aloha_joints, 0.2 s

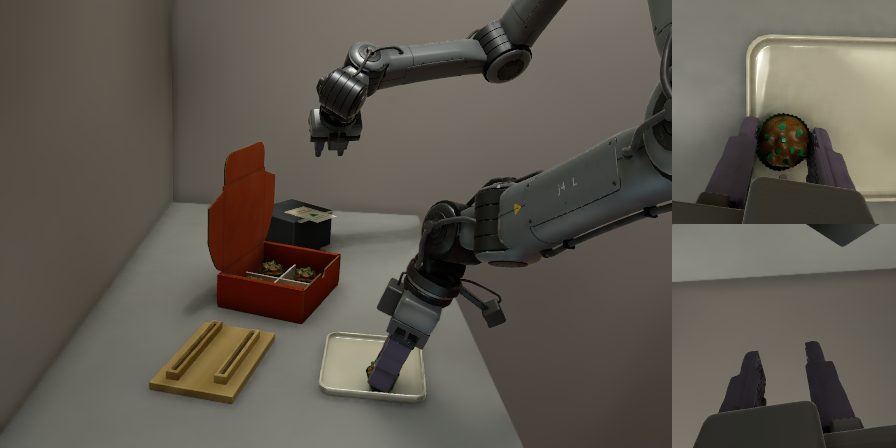R joints 27 30 -50 90 -43 -105 -37, 500 -305 194, 33 -71 -62, 89 46 -6, 34. L joints -24 41 -43 109 14 -52 50, 233 230 29, 34 3 -94, 8 -100 0, 41. Torso joints 624. Base. Camera 71 1015 475, 28 -91 -30, -95 -31 6
[-0.419, 0.710, -0.754, 1.895, 0.247, -0.914, 0.865, 0.43, 0.467, 0.528, -0.879, 1.564, -0.745, -1.829, -0.652, 0.36, 0.624, 0.000, 0.000, 0.000]

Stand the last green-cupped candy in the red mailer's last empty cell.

[-0.425, 0.719, -0.750, 1.917, 0.248, -0.927, 0.865, 0.40, 0.467, 0.528, -0.879, 1.564, -0.745, -1.829, -0.652, 0.36, 0.624, 0.000, 0.000, 0.000]
